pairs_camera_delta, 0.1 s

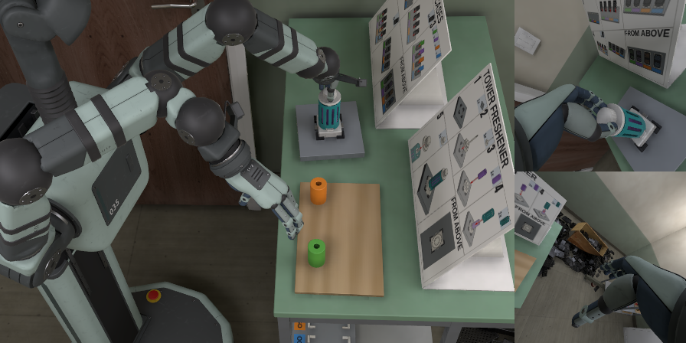R 21 65 1075, 7 63 78, 86 35 -36, 81, tips 13 -10 103, 18 89 104, 3 90 105, -11 90 102. L 177 -192 1627, 6 63 78, -13 78 -62, 26, tips 14 -19 104, 18 -57 105, 3 -58 105, -11 -52 102. Base. Camera 2165, -7 -63 -78

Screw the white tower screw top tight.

R: position x=+0 y=+0 z=+0 | L: position x=+0 y=+1 z=-1 rotation rx=+1.7 ry=+16.0 rz=+19.2 grip=-15 thumb thumb_x=-2 thumb_y=-8 thumb_z=-1 index index_x=+0 index_y=+4 index_z=-1 middle middle_x=+0 middle_y=+1 middle_z=+0 ring ring_x=+0 ring_y=+0 ring_z=+0 | base forward=+0 left=+0 turn_left=+0.0
